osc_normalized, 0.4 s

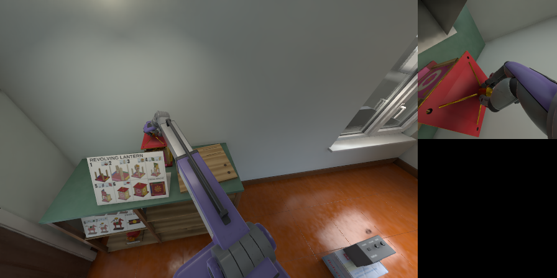R 866 27 262, 41 -23 -88, 50 87 1, 17, tips 15 31 122, 24 61 123, 6 64 123, -8 29 64, -17 31 56. Base. Camera 28 125 860, 64 -42 -65, -55 -84 0

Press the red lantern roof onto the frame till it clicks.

[0.012, 0.009, -0.018, 0.010, -0.001, -0.002, 0.96, -0.007, -0.028, 0.010, 0.005, 0.010, 0.006, 0.000, 0.000, 0.000, 0.000, 0.000, 0.000, 0.000, 0.000, 0.000, 0.000, 0.000, 0.000]
